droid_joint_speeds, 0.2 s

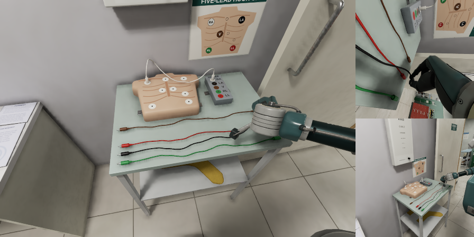R joints 62 81 -82 126 17 -83 46, 462 -418 53, 0 -69 -72, 100 -5 5, 2, tips 15 34 125, 16 57 126, 6 44 65, -9 40 58, -21 40 53. Torso joints 612. Base. Head -10 50. Camera 128 -18 529, 63 -11 -77, -17 -99 0

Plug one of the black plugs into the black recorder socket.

[0.46, -0.16, 0.04, -0.24, 0.57, 0.09, 0.59, 1.00, 0.000, 0.000, 0.000, 0.000, 0.000, 0.000, 0.000, 0.000, 0.006, -0.005, 0.005, 0.004, 0.000, 0.000, 0.000, -0.003, 0.000, 0.000, 0.00, 0.00, 0.00]
